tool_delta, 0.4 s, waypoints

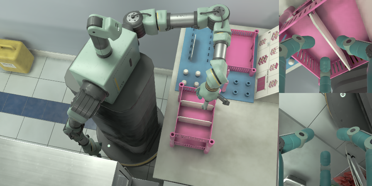R -452 1949 420, 1 100 8, 100 0 -1, 40, tips 0 -28 147, 24 14 147, -24 14 147. L 199 1311 512, -9 99 -5, -25 -7 -97, 36, tips 0 27 147, 22 -14 146, -22 -13 146. Base. Camera 2428, -8 92 39, 100 8 0

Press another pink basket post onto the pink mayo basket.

R500500500500500500501t500500500m500500500 L517404482504505496512t500505499i505498500m494496500 B500500500
